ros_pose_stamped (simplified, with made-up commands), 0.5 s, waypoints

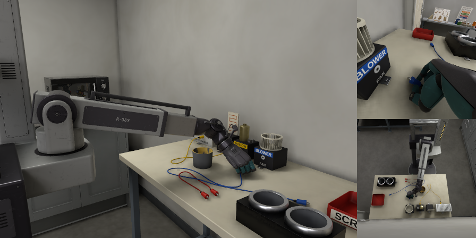R 705 -234 853, 48 -4 -88, -16 -99 -5, 0, tips 18 36 104, 19 58 104, 7 32 75, -8 29 68, -16 31 58. Base. Camera -99 -909 1297, 55 81 -21, 83 -56 -1
pose: {position: {x: 0.7047, y: -0.2338, z: 0.8533}, orientation: {x: -0.965, y: 0.082, z: -0.248, w: 0.003}}
gripper: {position: 0.0000}
thumb: {thumb_x: 0.0175, thumb_y: 0.0358, thumb_z: 0.1036}
index: {index_x: 0.0188, index_y: 0.0585, index_z: 0.1038}
middle: {middle_x: 0.0065, middle_y: 0.0316, middle_z: 0.0750}
ring: {ring_x: -0.0080, ring_y: 0.0289, ring_z: 0.0678}
little: {little_x: -0.0164, little_y: 0.0312, little_z: 0.0584}
base: {forward: 0.0000, left: 0.0000, turn_left: 0.000}

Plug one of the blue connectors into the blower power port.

pose: {position: {x: 0.7118, y: -0.2294, z: 0.8793}, orientation: {x: -0.989, y: 0.025, z: -0.135, w: 0.059}}
thumb: {thumb_x: 0.0186, thumb_y: 0.0428, thumb_z: 0.0996}
index: {index_x: 0.0209, index_y: 0.0505, index_z: 0.0988}
middle: {middle_x: 0.0066, middle_y: 0.0325, middle_z: 0.0706}
ring: {ring_x: -0.0080, ring_y: 0.0287, ring_z: 0.0628}
little: {little_x: -0.0163, little_y: 0.0312, little_z: 0.0575}
